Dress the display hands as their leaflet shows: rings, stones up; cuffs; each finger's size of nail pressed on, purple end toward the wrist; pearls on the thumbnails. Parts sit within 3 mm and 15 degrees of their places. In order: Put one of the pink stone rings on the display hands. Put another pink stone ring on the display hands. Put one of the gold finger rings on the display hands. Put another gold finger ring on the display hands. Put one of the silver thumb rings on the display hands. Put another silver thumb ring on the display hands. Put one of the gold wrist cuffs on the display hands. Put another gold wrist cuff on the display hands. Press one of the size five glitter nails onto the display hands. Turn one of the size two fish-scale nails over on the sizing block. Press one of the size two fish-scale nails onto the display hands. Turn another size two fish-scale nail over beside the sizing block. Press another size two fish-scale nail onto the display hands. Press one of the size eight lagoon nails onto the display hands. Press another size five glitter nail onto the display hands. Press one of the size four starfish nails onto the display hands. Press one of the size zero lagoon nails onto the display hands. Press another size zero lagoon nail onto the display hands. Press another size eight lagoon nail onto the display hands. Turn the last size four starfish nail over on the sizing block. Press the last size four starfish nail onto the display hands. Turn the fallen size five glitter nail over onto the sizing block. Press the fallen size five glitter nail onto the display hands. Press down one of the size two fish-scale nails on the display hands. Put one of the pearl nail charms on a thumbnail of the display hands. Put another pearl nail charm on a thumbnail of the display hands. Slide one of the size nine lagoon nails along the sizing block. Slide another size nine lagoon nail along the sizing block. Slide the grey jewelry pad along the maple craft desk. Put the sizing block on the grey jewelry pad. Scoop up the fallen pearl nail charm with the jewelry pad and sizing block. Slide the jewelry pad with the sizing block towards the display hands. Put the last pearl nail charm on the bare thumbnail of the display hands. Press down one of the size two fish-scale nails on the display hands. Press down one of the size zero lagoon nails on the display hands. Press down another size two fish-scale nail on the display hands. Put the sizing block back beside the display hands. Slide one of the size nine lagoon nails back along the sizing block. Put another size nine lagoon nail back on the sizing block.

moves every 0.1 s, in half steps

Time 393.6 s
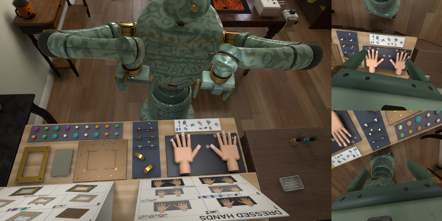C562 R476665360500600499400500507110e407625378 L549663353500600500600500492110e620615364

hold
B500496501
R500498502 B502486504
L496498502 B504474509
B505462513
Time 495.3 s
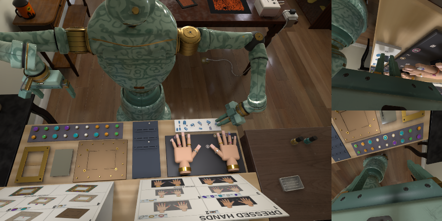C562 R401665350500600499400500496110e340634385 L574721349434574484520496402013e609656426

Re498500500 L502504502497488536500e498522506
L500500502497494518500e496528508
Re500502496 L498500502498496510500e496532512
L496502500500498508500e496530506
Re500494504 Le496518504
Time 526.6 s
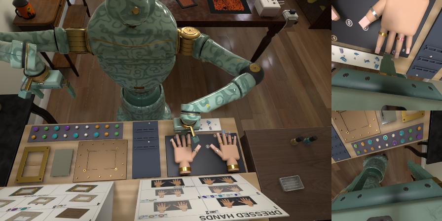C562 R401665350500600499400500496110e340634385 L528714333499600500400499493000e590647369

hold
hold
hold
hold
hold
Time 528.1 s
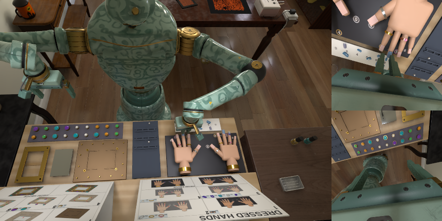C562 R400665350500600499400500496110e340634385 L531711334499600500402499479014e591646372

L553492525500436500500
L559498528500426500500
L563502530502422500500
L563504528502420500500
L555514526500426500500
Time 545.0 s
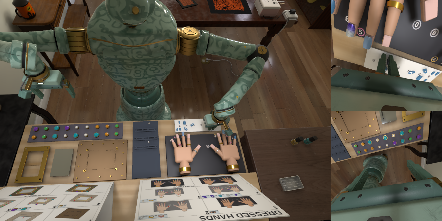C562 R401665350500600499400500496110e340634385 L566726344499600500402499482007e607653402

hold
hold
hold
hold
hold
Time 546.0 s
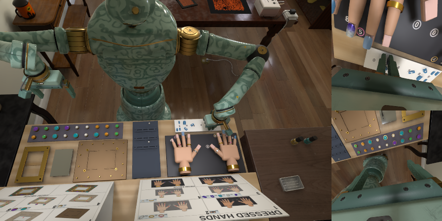C562 R401665350500600499400500496110e340634385 L566726344499600500402499482007e607653402

hold
hold
hold
hold
hold
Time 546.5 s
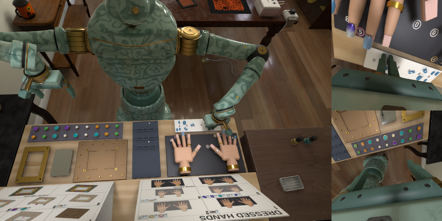C562 R401665350500600499400500496110e340634385 L566726344499600500402499482007e607653402

hold
hold
hold
hold
hold
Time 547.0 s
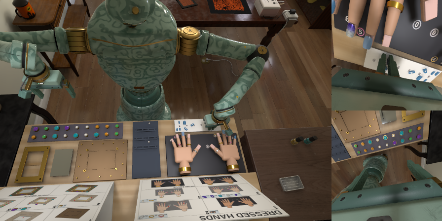C562 R401665350500600499400500496110e340634385 L566726344499600500402499482007e607653402

hold
hold
hold
hold
hold
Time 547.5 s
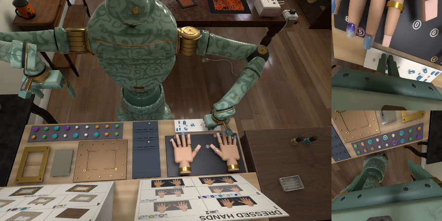C562 R401665350500600499400500496110e340634385 L566726344499600500402499482007e607653402

hold
hold
hold
hold
hold
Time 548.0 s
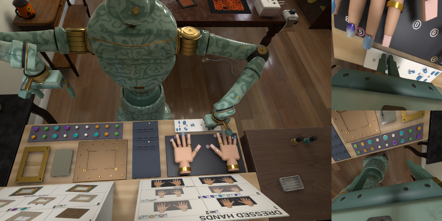C562 R401665350500600499400500496110e340634385 L566726344499600500402499482007e607653402

hold
hold
hold
hold
hold
hold
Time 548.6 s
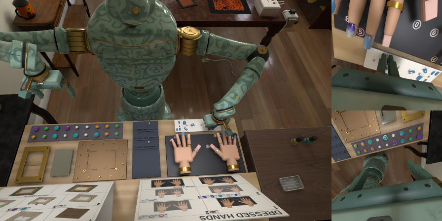C562 R401665350500600499400500496110e340634385 L566726344499600500402499482007e607653402

hold
hold
hold
hold
hold
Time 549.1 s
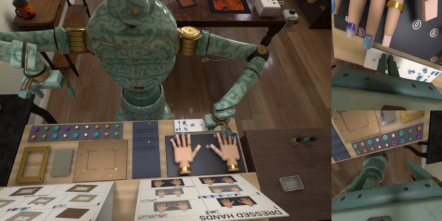C562 R401665350500600499400500496110e340634385 L566726344499600500402499482007e607653402

hold
hold
hold
hold
hold
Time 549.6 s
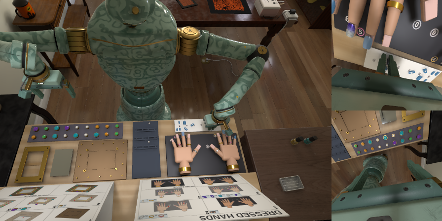C562 R401665350500600499400500496110e340634385 L566726344499600500402499482007e607653402

hold
hold
hold
hold
hold
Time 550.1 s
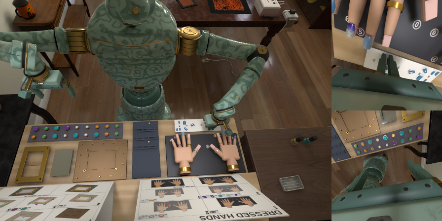C562 R401665350500600499400500496110e340634385 L566726344499600500402499482007e607653402

hold
hold
hold
hold
hold
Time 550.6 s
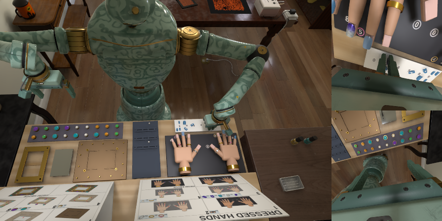C562 R401665350500600499400500496110e340634385 L566726344499600500402499482007e607653402

hold
hold
hold
hold
hold
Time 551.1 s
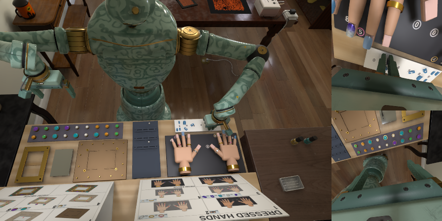C562 R401665350500600499400500496110e340634385 L566726344499600500402499482007e607653402

hold
hold
hold
hold
hold
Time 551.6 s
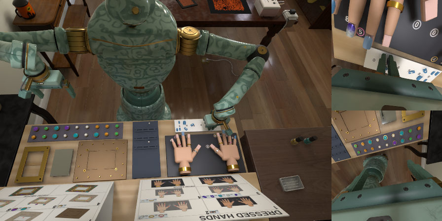C562 R401665350500600499400500496110e340634385 L566726344499600500402499482007e607653402

hold
hold
hold
hold
hold
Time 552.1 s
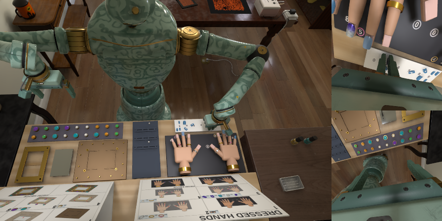C562 R401665350500600499400500496110e340634385 L566726344499600500402499482007e607653402

hold
hold
hold
hold
hold
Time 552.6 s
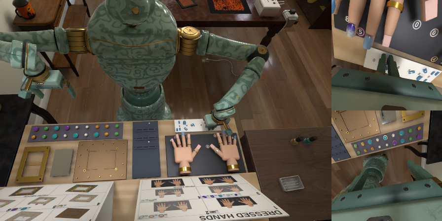C562 R401665350500600499400500496110e340634385 L566726344499600500402499482007e607653402

hold
hold
hold
hold
hold
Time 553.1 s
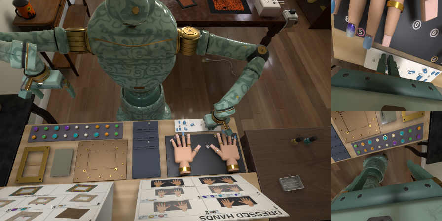C562 R401665350500600499400500496110e340634385 L566726344499600500402499482007e607653402

hold
hold
hold
hold
hold
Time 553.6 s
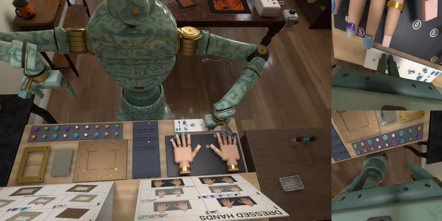C562 R401665350500600499400500496110e340634385 L566726344499600500402499482007e607653402

hold
hold
hold
hold
hold
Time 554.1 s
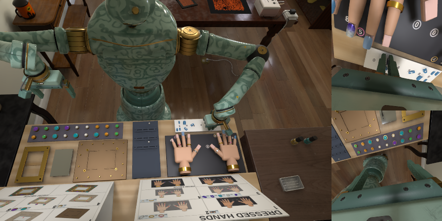C562 R401665350500600499400500496110e340634385 L566726344499600500402499482007e607653402

hold
hold
hold
hold
hold
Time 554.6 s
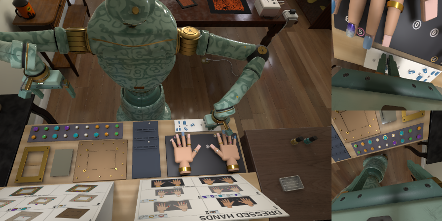C562 R401665350500600499400500496110e340634385 L566726344499600500402499482007e607653402

hold
hold
hold
hold
hold
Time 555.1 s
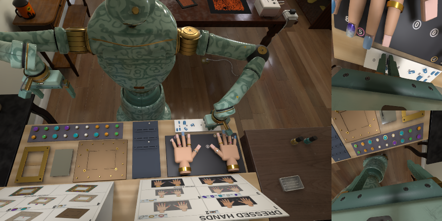C562 R401665350500600499400500496110e340634385 L566726344499600500402499482007e607653402

hold
hold
hold
hold
hold
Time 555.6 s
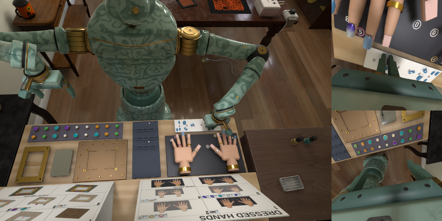C562 R401665350500600499400500496110e340634385 L566726344499600500402499482007e607653402

hold
hold
hold
hold
hold
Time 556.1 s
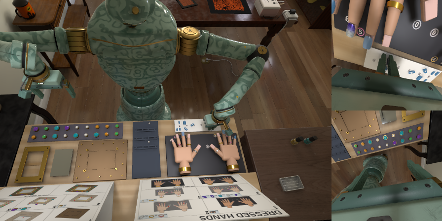C562 R401665350500600499400500496110e340634385 L566726344499600500402499482007e607653402

hold
hold
hold
hold
hold
hold
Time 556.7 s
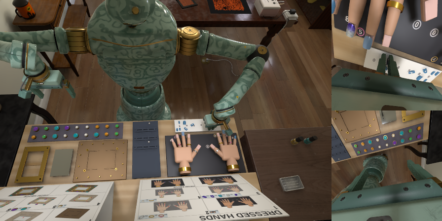C562 R401665350500600499400500496110e340634385 L566726344499600500402499482007e607653402

hold
hold
hold
hold
hold
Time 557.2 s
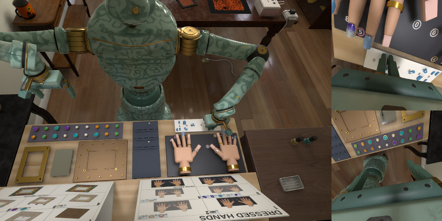C562 R401665350500600499400500496110e340634385 L566726344499600500402499482007e607653402

hold
hold
hold
hold
hold
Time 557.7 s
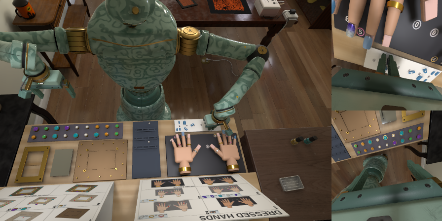C562 R401665350500600499400500496110e340634385 L566726344499600500402499482007e607653402

hold
hold
hold
hold
hold
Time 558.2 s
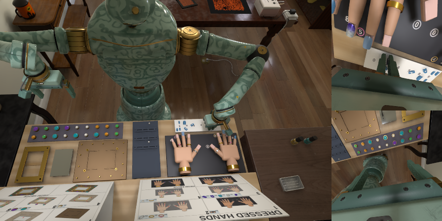C562 R401665350500600499400500496110e340634385 L566726344499600500402499482007e607653402

hold
hold
hold
hold
hold
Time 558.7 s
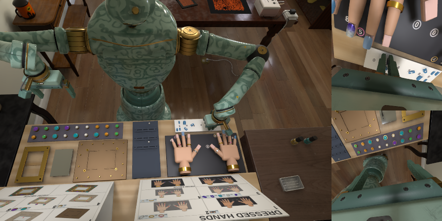C562 R401665350500600499400500496110e340634385 L566726344499600500402499482007e607653402

hold
hold
hold
hold
hold
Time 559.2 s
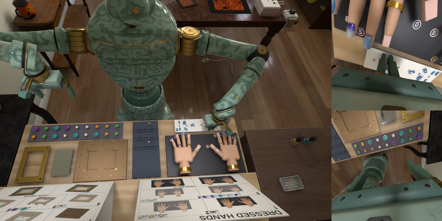C562 R401665350500600499400500496110e340634385 L566726344499600500402499482007e607653402

hold
hold
hold
hold
hold
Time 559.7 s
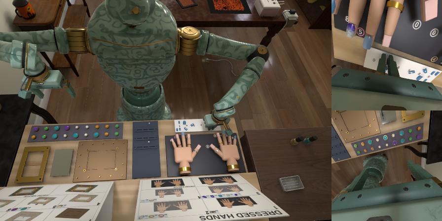C562 R401665350500600499400500496110e340634385 L566726344499600500402499482007e607653402

hold
hold
hold
hold
hold
hold
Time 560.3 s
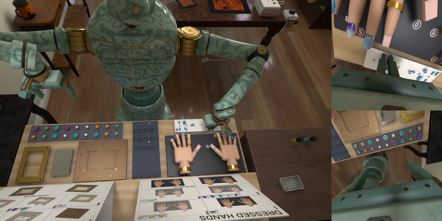C562 R401665350500600499400500496110e340634385 L566726344499600500402499482007e607653402

hold
hold
hold
hold
hold
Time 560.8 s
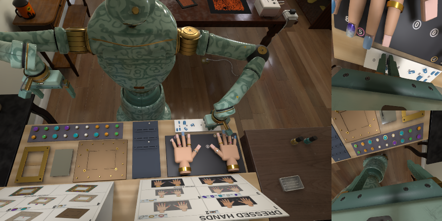C562 R401665350500600499400500496110e340634385 L566726344499600500402499482007e607653402

hold
hold
hold
hold
hold
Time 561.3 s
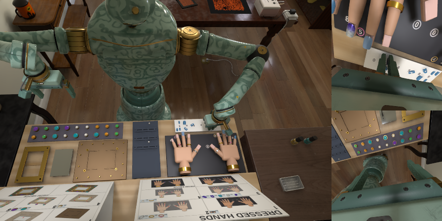C562 R401665350500600499400500496110e340634385 L566726344499600500402499482007e607653402

hold
hold
hold
hold
hold
